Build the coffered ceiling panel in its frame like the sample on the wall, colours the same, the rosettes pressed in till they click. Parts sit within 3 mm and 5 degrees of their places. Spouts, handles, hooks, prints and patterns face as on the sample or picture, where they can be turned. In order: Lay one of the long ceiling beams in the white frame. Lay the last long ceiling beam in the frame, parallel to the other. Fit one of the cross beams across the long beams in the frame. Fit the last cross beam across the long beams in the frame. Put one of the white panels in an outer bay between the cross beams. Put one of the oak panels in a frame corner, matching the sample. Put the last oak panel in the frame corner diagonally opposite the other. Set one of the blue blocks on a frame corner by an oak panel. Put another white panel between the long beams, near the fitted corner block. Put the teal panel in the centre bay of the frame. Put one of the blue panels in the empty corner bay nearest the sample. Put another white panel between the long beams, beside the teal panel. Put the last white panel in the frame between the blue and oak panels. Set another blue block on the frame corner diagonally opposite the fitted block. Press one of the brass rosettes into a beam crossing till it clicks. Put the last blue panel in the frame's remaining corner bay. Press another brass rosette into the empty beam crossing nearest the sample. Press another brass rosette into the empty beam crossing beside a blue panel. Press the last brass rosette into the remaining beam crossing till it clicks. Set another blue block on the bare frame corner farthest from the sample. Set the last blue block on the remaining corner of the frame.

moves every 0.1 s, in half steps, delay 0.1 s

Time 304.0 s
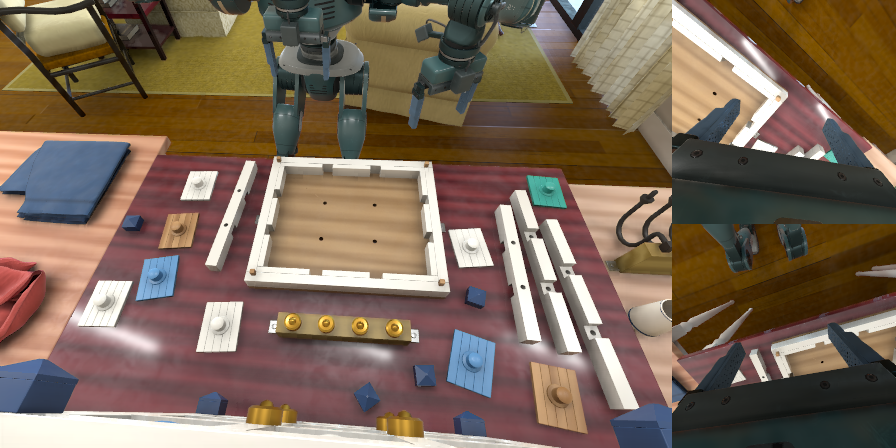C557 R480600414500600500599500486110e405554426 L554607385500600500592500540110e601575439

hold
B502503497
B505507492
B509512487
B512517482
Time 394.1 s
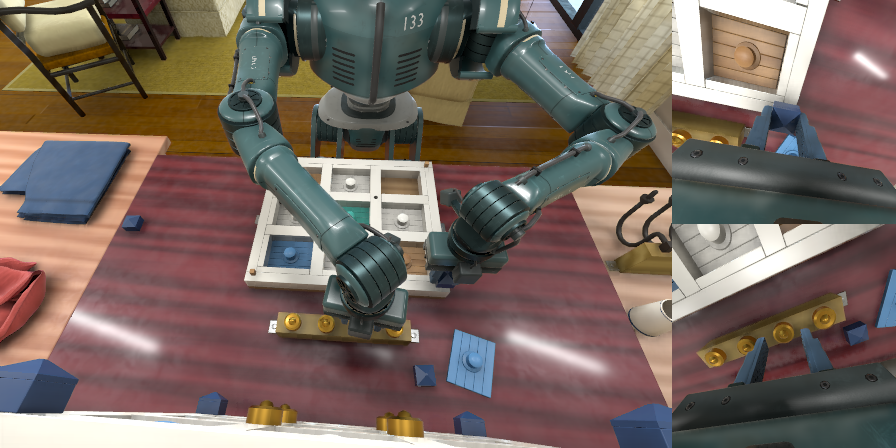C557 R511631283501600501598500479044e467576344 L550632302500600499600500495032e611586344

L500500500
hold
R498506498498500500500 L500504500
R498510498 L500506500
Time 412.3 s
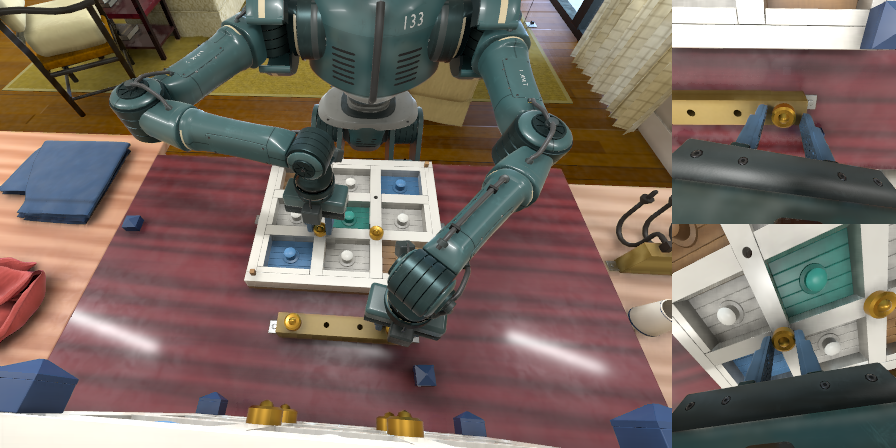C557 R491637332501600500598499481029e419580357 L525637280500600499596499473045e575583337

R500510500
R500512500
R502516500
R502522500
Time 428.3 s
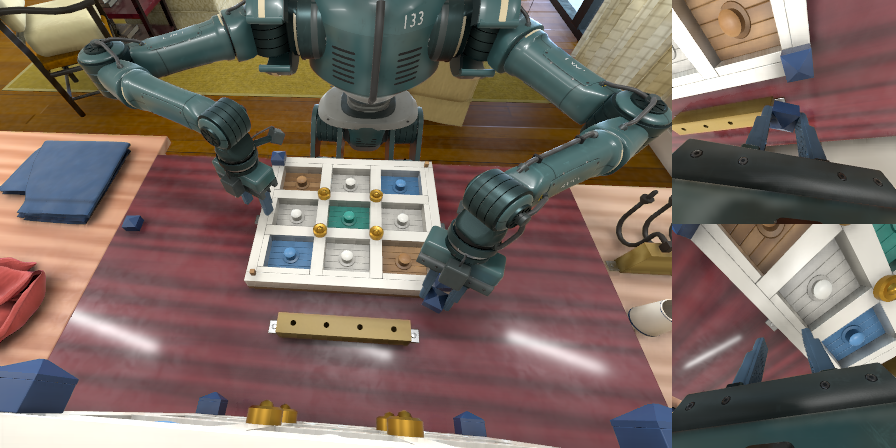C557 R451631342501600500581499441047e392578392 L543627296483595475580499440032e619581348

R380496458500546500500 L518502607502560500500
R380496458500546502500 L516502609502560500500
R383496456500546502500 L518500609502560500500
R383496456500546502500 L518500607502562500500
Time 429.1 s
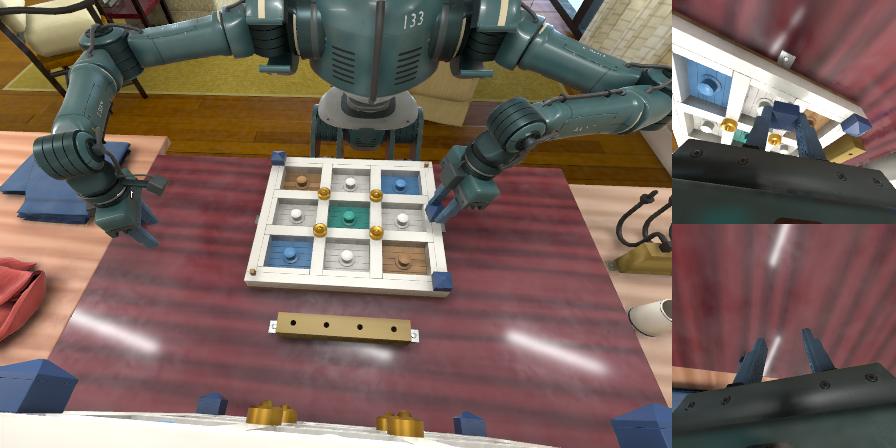C557 R400629324501600500524500403047e389577398 L551626341471596497508499400032e639582367

R396496460500534502500 L511500556502522500500e515500522
R420496467500524502500 L505500527e505498509
R447498475500514502500 L501502508e502500502
R474500486
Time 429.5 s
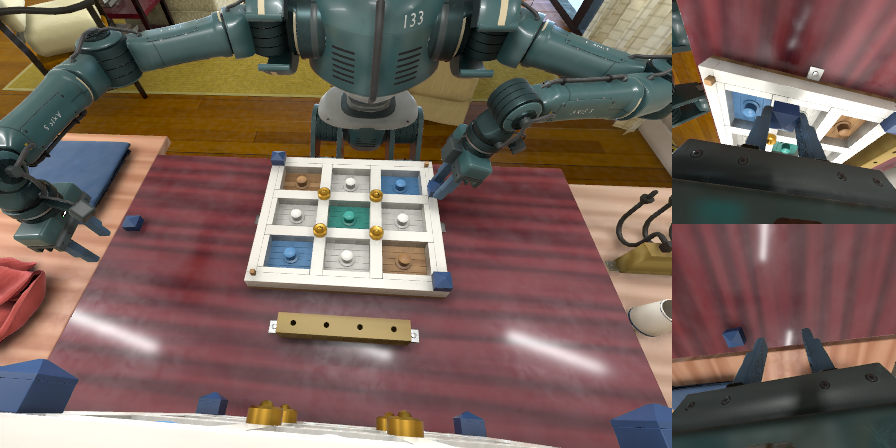C557 R380629316501600500501500400047e392576390 L553627350471596501494499400032e641581370

hold
R500500498
hold
hold
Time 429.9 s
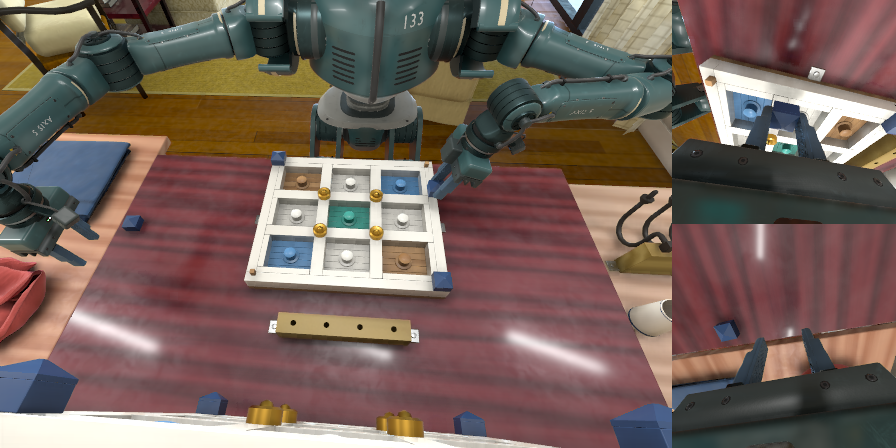C557 R378629315500600500500500400047e393576389 L553627350470596501495499400032e641581370

hold
hold
B495500500
B482500500
B466500500
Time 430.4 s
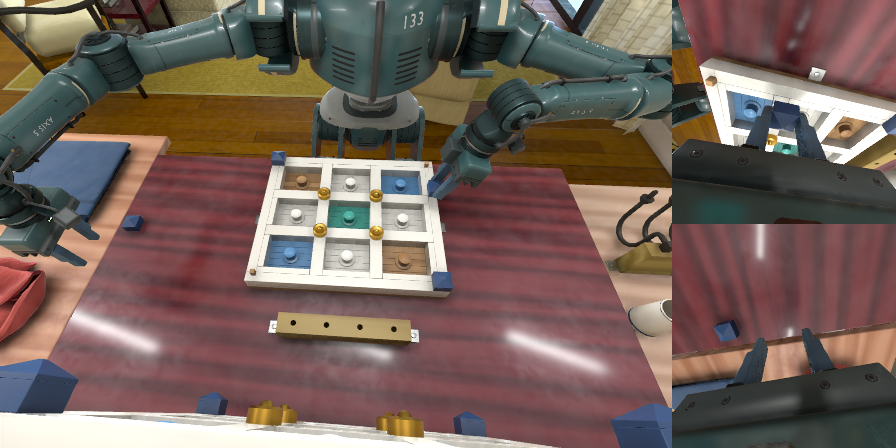C557 R378629317500600500500500400047e393576392 L553627353470596502495500400032e641581372

B454500500
B450500500
B453500500
B464500500
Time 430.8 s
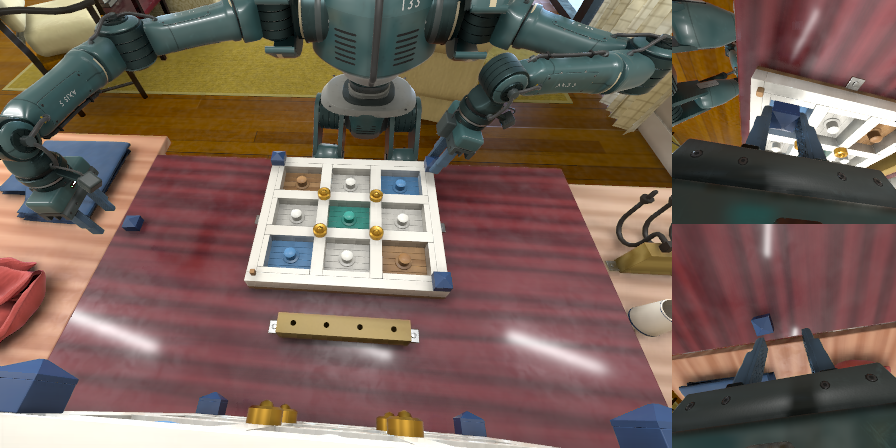C557 R380628338500600500500500400047e394576412 L554627373470596501495499400032e643581392

B481500500
hold
hold
hold
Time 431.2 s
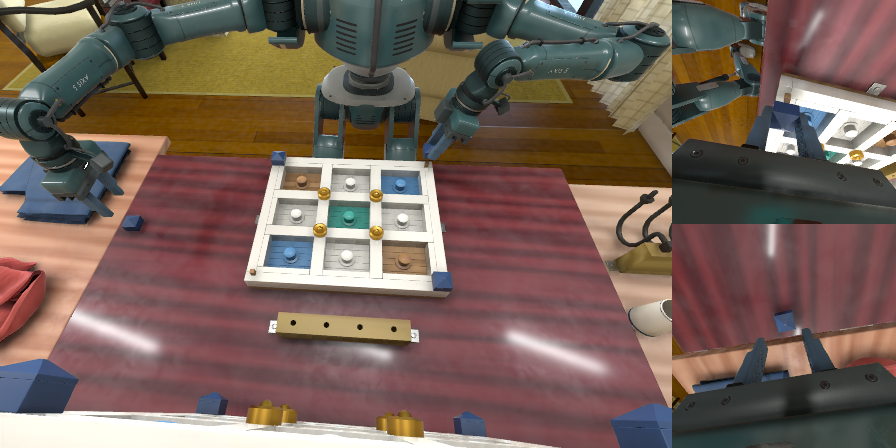C557 R380629343500600500500500400047e394576417 L555627378470596501495499400032e643581397

R500498502
hold
hold
R500520502 L500516502
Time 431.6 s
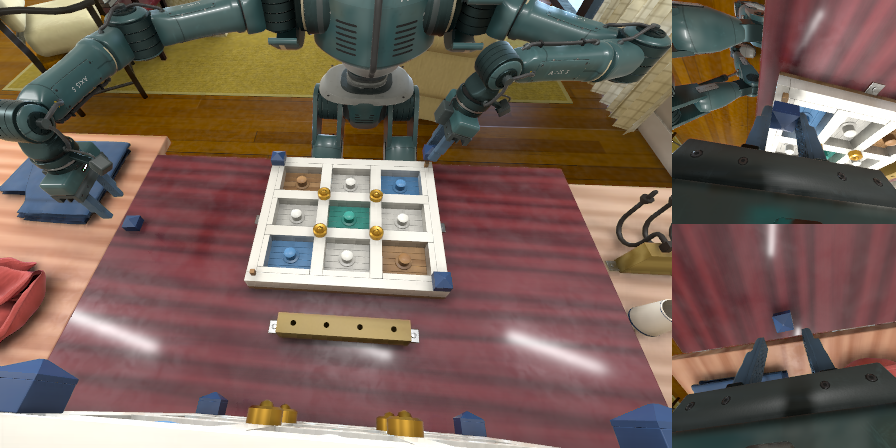C557 R380628343500600500500500400047e394576417 L555627378470596501495499400032e643581397

R498540502 L502530502
R498552502 L500524502
R500546500 L500510500
R500530500
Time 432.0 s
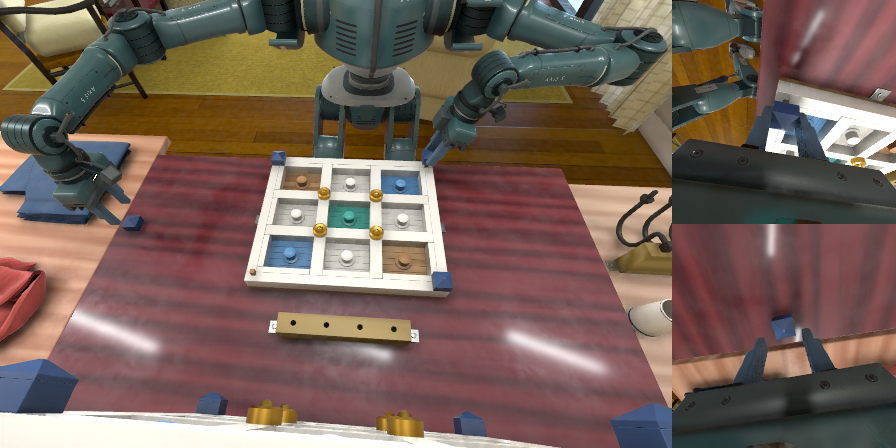C557 R380638343500600500500500400047e394579417 L555631378470596501495499400032e643583398

hold
R500500500498502500500
hold
R500500500500500500500
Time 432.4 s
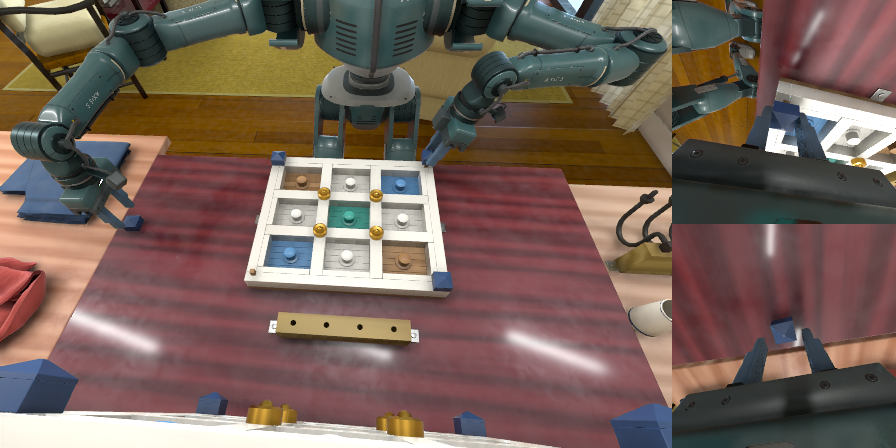C557 R380639343500600499499499400047e394580418 L555631378471596501495499400032e643583398

hold
R500504500500498500500 L500502498
R500508500500498500500 L500506498498500498500
R500510500 L500508500
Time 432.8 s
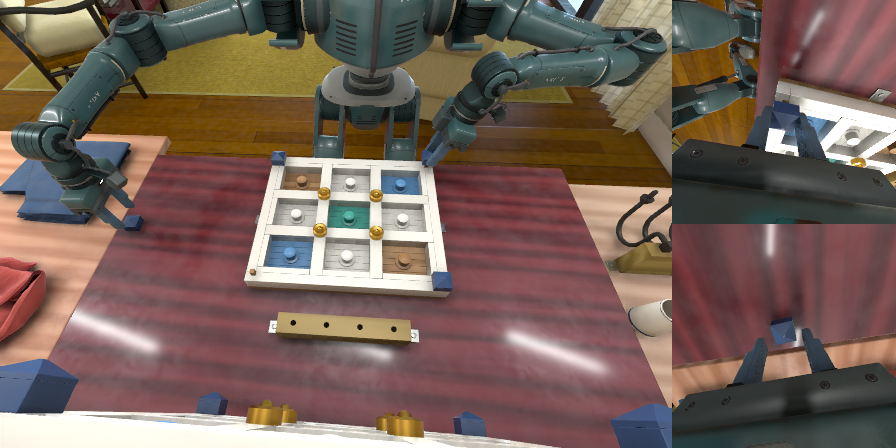C557 R380640343500600499501499400047e394580417 L555632378471596501495499400032e643583397

R500510500 L500510500
R500510502 L500510500
R500510500 L500510500
R500510500 L500510500
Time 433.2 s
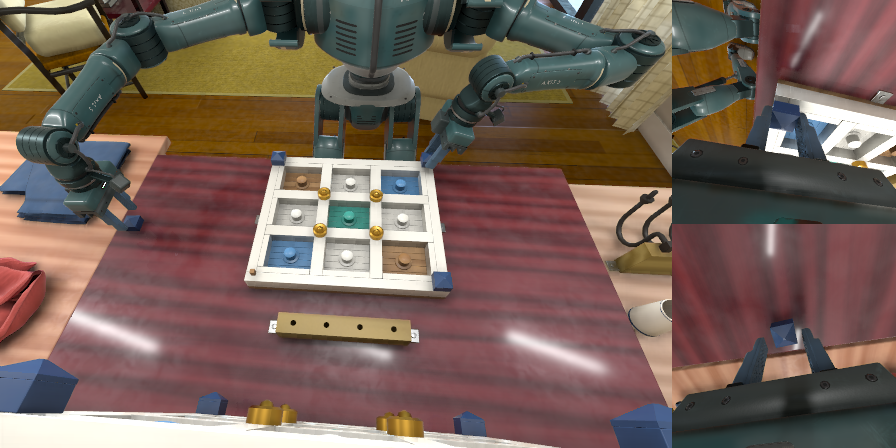C557 R380642343500600500501500400047e394581417 L555634378471596500495499400032e643584397

R500510500 L500510500
R500510500 L500510500
R500510500 L500510500
R500510500
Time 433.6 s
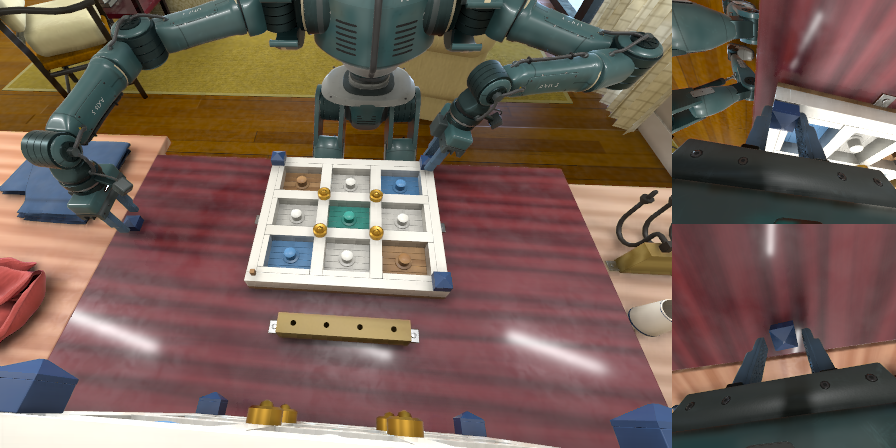C557 R380644343500600499501499400047e394581417 L555636378471596500495499400032e643585397

R500512500
R500512500
R500510500
R500508500
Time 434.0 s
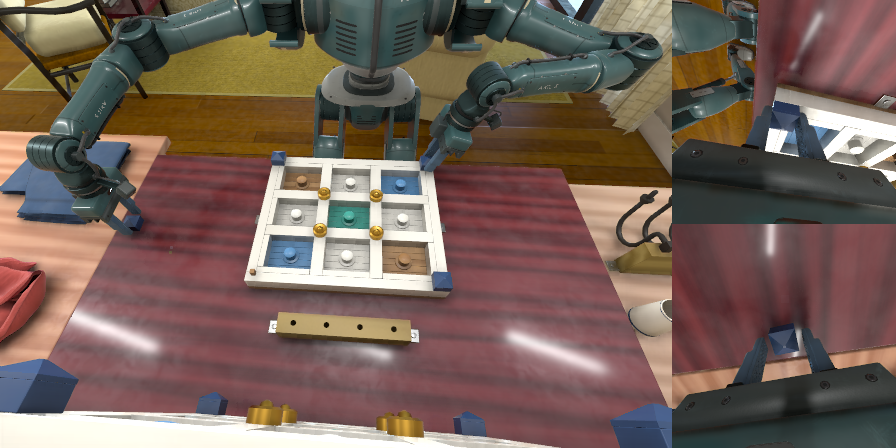C557 R380647343501600499501499400047e395582417 L555636378471596500495499400032e643585397

R500508500
R500506500
hold
hold
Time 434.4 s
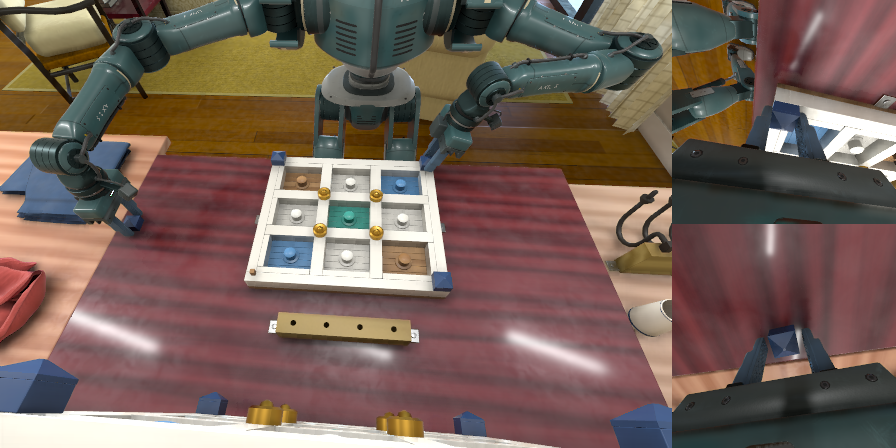C557 R380648343501600499501499400047e395583417 L555636378471596500495499400032e643585397

hold
R500500500500498500460 L500500500500500500510
R500500500500498500460
R500500500500500500460
R500500500500502500465
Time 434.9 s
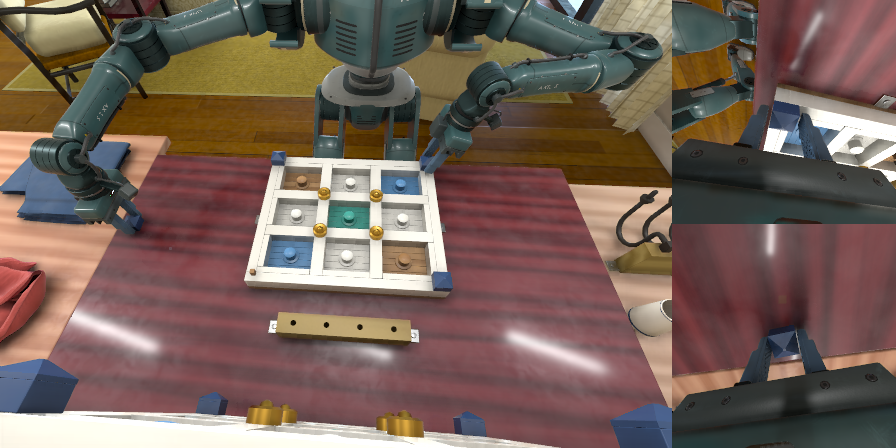C557 R380648343501600499502499400032e395583417 L555636378471596500495499400042e643585397

hold
hold
R500490500 L500490500
R502470500 L500474500
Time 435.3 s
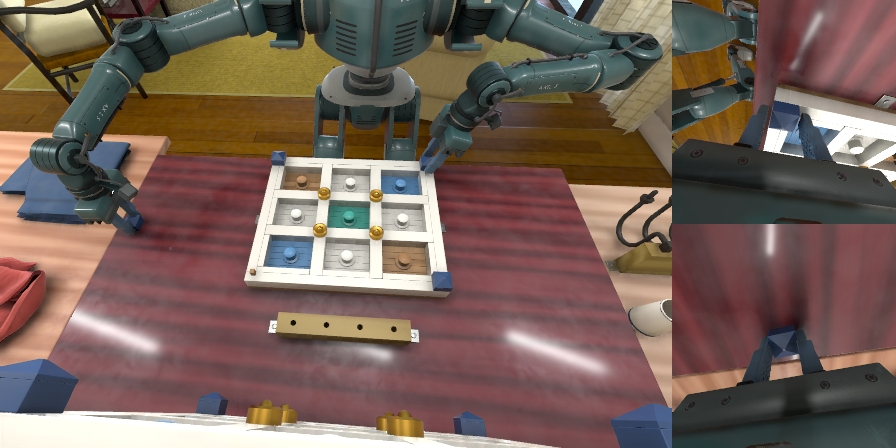C557 R380647343501600499501499400031e395582417 L555635378471596500495499400042e643585397

R515450494 L506466497
R539436481 L517466492500500498500
R567440468 L538474485501500494529
R590458459502502500500 L564480472500500486500
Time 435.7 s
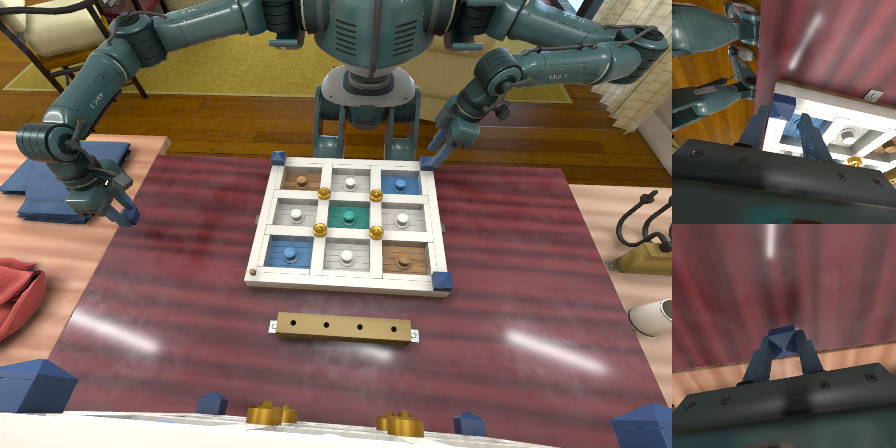C557 R387635339500600499501499400031e395579415 L559628376473596500495499400044e644582399

R605478455 L587484465499500480500
R609490452500502500500 L598482458499500478500
R609496452e531492450 L600482459499500478500
R609498452500504500500 L598482460499498478500
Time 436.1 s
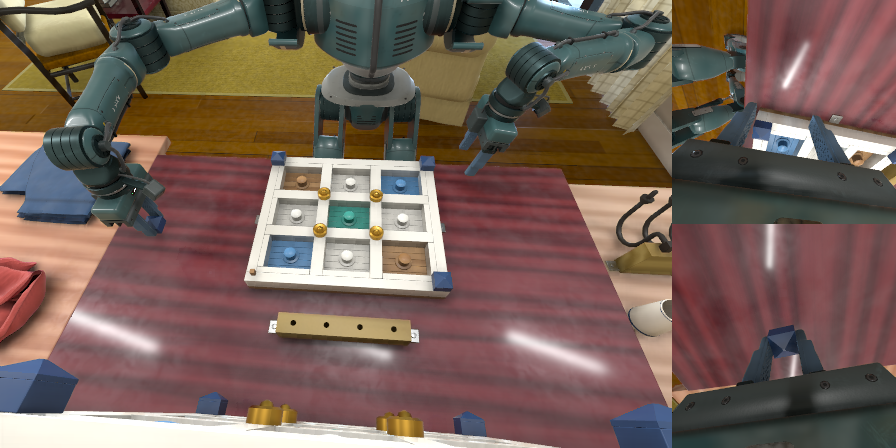C557 R410632330500600500499500400031e401578405 L579625368488599500495499400071e649579407

R609498452 L583486465499498480500e510486517
R609498452 L562490474498500484500
R607500452498502498500 L536494485500500488500
R607500452498504498500 L517498494499500494500
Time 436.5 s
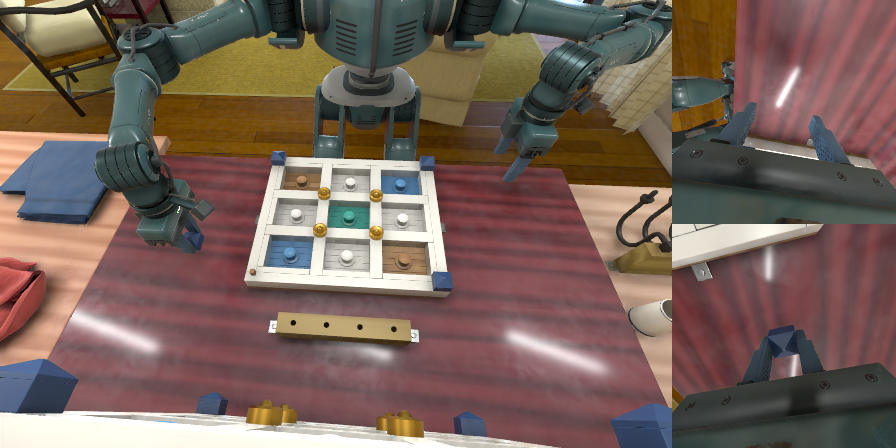C557 R434632320500600500497500400031e412577392 L592622363500600499495499400071e650577410

R607498454
R603498455500502500500
R586500461 L498500500
R560506474
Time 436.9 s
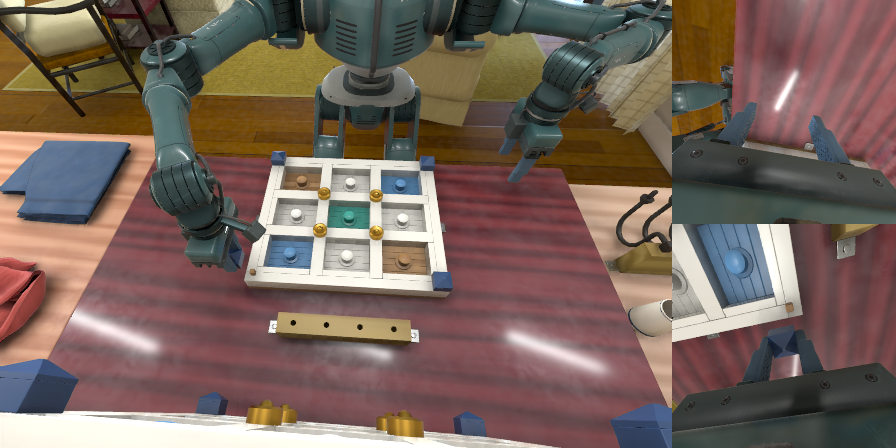C557 R455632310501600500495500400031e428577381 L593622363501600499495499400071e650577410

R532506486
R511504493
hold
R500500500
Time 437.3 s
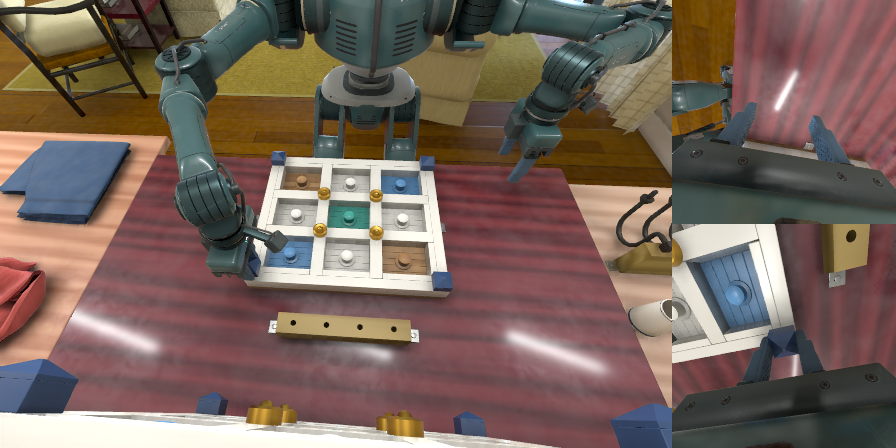C557 R459633308501600500495500400031e432578379 L593622363501600499495499400071e650577410

hold
R500500500500502502500
R498504500
R498506498
R498508500
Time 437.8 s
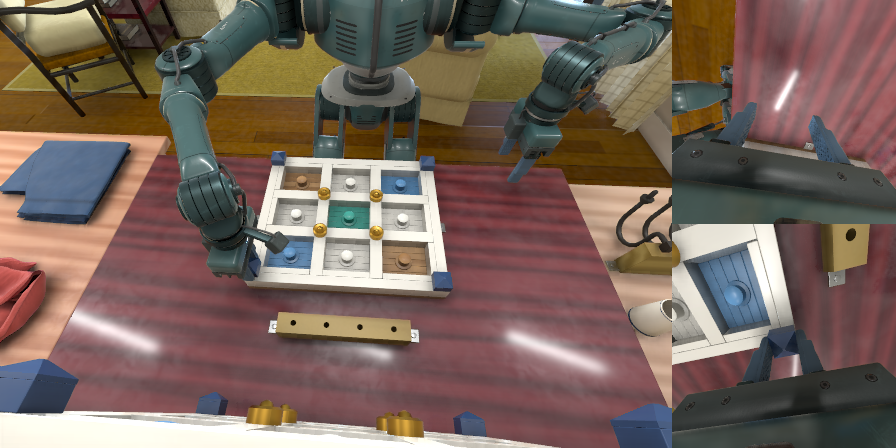C557 R459633308500600500495500400031e432578379 L593622363501600499495499400071e650577410

R500510500
R500510500
R500510500
R500510500
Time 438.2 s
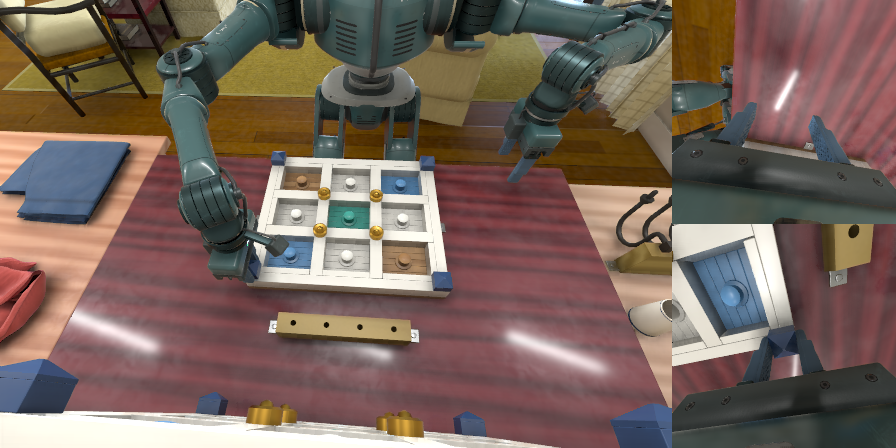C557 R459635308500600500495500400031e432579379 L593622363501600499495499400071e650577410

R500510500
R500510500
R500508500
hold
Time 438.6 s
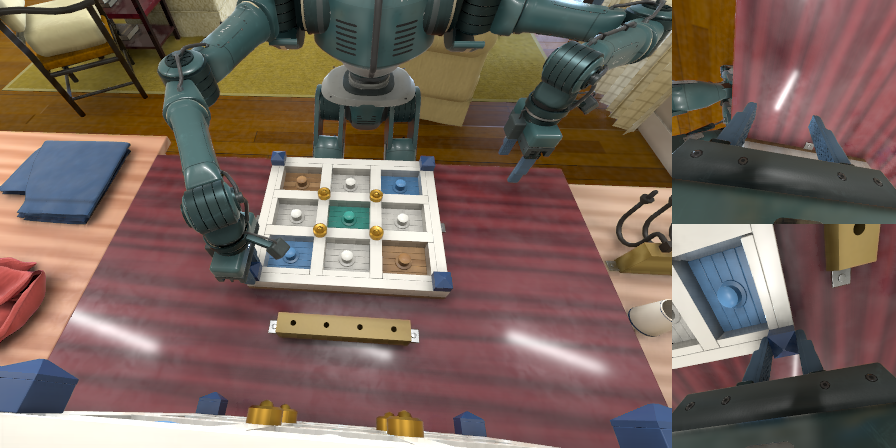C557 R459637308500600500495500400031e432580379 L593622363501600499495499400071e650577410

hold
R500502500500502500510
hold
hold
hold
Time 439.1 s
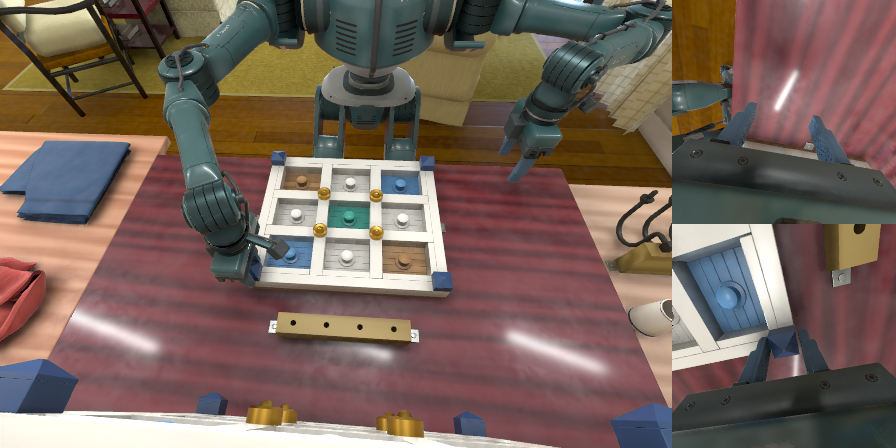C557 R459638308500600500494500400041e432580379 L593622363501600499495499400071e650577410

R500488500
R502468500
R499456508
R495458524
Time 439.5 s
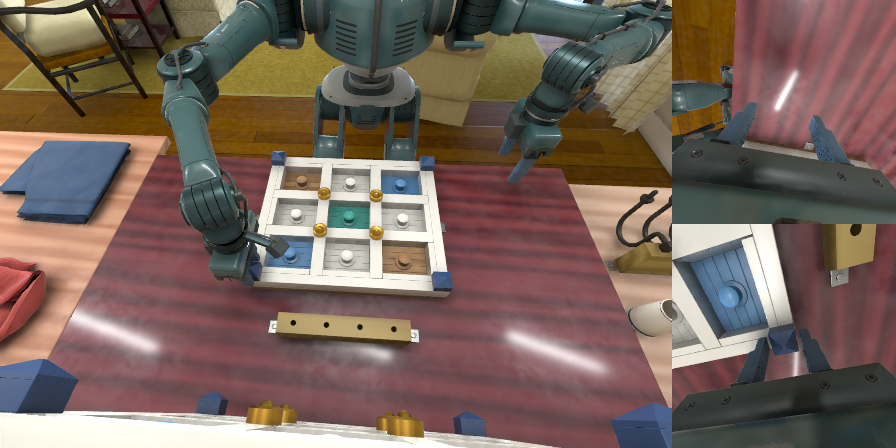C557 R459633308500600500494500400041e431578379 L593622363501600499495499400071e650577410

R488458549500500500529
R484452577
R480448594
R478444604500498500500
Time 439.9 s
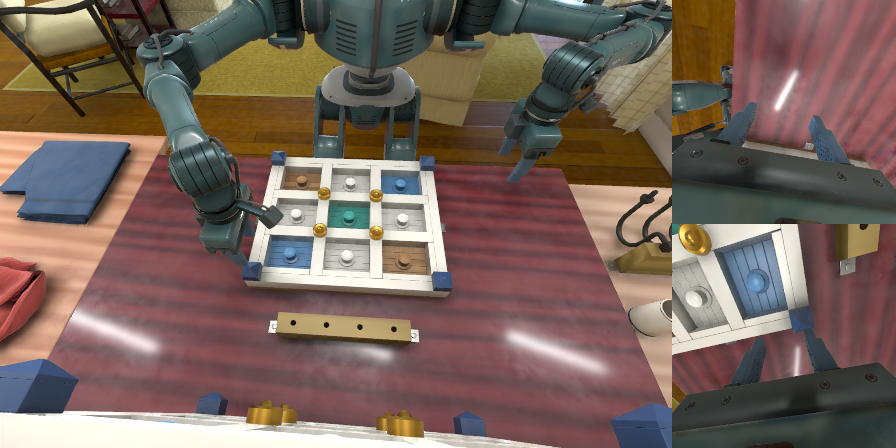C557 R456624321500600499494499400060e417574388 L593622363501600499495499400071e650577410

R478444606
R479444602
R481452586
R485464567
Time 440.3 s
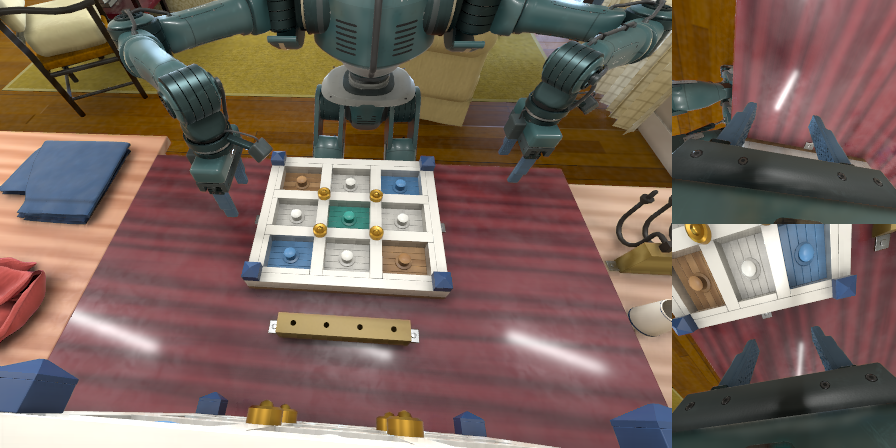C557 R452612342500600498495498400070e404570402 L593622363501600499495499400071e650577410

R491478541
hold
R499498504
hold
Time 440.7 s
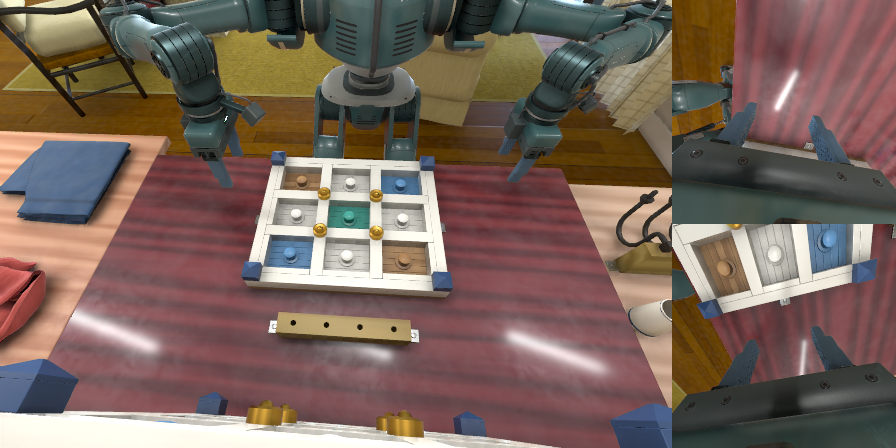C557 R450608349500600499495499400070e401570405 L593622363501600499495499400071e650577410

hold
hold
hold
hold
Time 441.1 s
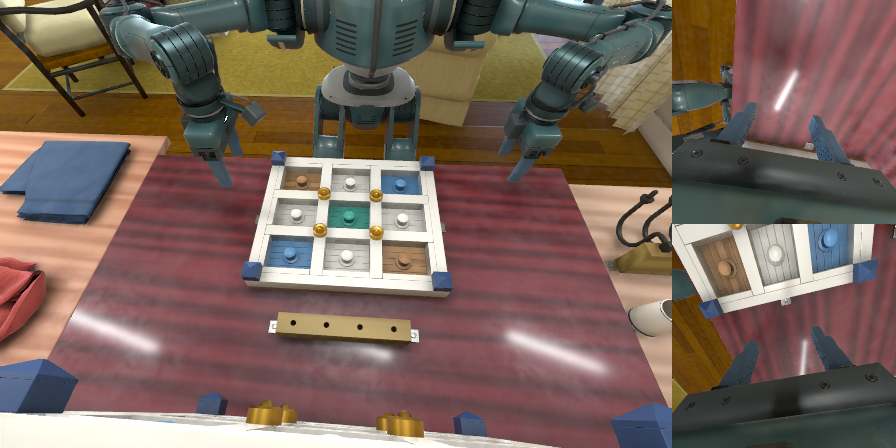C557 R450608349500600499495499400070e401570405 L593622363501600499495499400071e650577410

hold
hold
hold
hold
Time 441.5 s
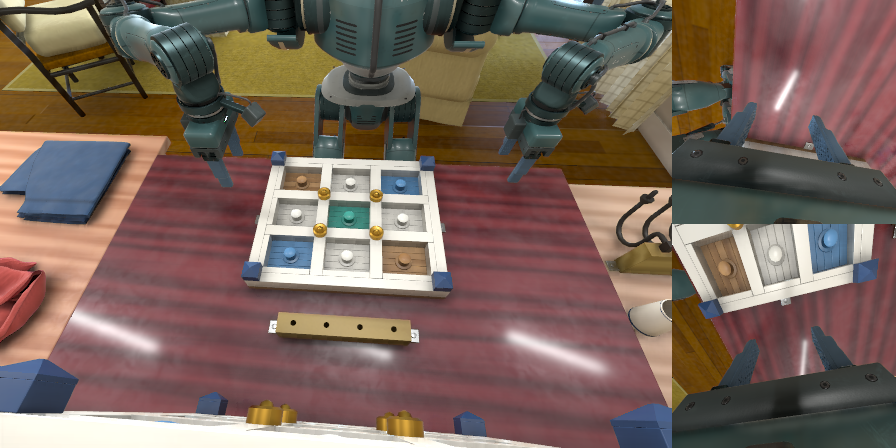C557 R450608349500600499495499400070e401570405 L593622363501600499495499400071e650577410

done
